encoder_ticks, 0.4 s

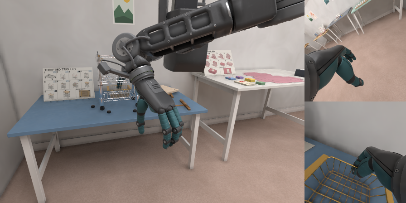R joints 12 69 -34 60 39 -36 91, 457 -770 62, 25 5 -97, 23 -97 1, 0, tips 15 42 123, 21 52 125, 4 51 125, -13 49 122. L joints 63 124 -80 137 71 -102 149, 172 572 305, 1 1 -100, 69 -73 0, 73, tips 15 -3 125, 21 -91 125, 4 -91 125, -13 -91 122. Torso joints 285. Base. Camera 198 942 529, -5 -94 -34, -100 5 2
2181,2836,1660,2726,2495,1639,3086,0,15,42,123,21,52,125,4,51,125,-13,49,122,2763,3464,1141,3606,2859,889,3738,73,15,-3,125,21,-91,125,4,-91,125,-13,-91,122,285,0,0,2048

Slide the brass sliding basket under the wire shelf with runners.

2178,2842,1661,2732,2498,1637,3087,0,15,44,123,20,49,124,4,50,125,-13,46,122,2763,3464,1141,3606,2859,889,3738,73,15,-3,125,21,-91,125,4,-91,125,-13,-92,122,285,0,0,2048
